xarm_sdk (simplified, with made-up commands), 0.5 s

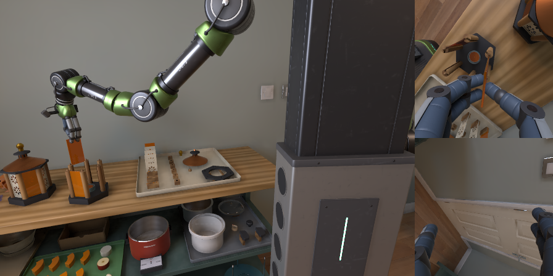R 476 -258 247, 84 -8 -54, 53 -5 84, 126, tips 0 -75 146, 12 74 147, -12 74 147. L 281 844 241, -6 -8 -99, 60 79 -10, 0, tips 0 8 145, 12 -7 146, -12 -7 146. Base. Camera -594 288 487, 96 1 -29, 0 -100 -3
right.set_servo_cartesian([476.0, -258.0, 247.0, 122.4, -0.1, 84.4])
right.set_gripper_position(850)
right.move_thumb(0.0, -74.9, 145.6)
right.move_index(11.5, 73.7, 146.7)
right.move_middle(-11.5, 73.7, 146.7)
left.set_servo_cartesian([281.2, 843.8, 241.2, -174.2, 0.0, 142.6])
left.set_gripper_position(0)
left.move_thumb(0.0, 8.4, 144.7)
left.move_index(11.5, -7.2, 146.3)
left.move_middle(-11.5, -7.2, 146.4)
base.move(0.0, 0.0, 0.0)

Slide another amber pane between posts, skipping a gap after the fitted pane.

right.set_servo_cartesian([476.0, -258.1, 247.0, 122.4, -0.1, 84.4])
right.move_index(11.5, 73.6, 146.8)
right.move_middle(-11.5, 73.6, 146.8)
left.set_servo_cartesian([280.8, 842.8, 194.8, -174.2, 0.0, 142.6])
left.move_thumb(0.0, 0.8, 141.1)
left.move_index(11.5, -0.6, 143.6)
left.move_middle(-11.5, -0.6, 143.6)
